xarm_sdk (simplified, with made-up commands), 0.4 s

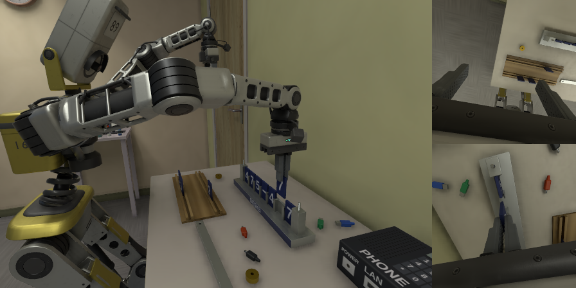R 583 -255 144, 0 0 -100, -100 -4 0, 5. L 509 211 411, 0 0 -100, 0 -100 0, 110. Base. Camera 278 -754 392, 23 94 -26, 97 -25 -4
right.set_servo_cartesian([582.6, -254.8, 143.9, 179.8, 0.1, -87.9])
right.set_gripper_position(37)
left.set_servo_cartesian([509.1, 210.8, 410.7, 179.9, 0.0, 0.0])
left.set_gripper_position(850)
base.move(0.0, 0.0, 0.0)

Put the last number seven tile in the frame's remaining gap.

right.set_servo_cartesian([582.2, -254.1, 98.6, 180.2, 0.3, -88.2])
right.set_gripper_position(0)
left.set_servo_cartesian([509.4, 210.7, 410.6, 180.0, 0.0, 0.0])
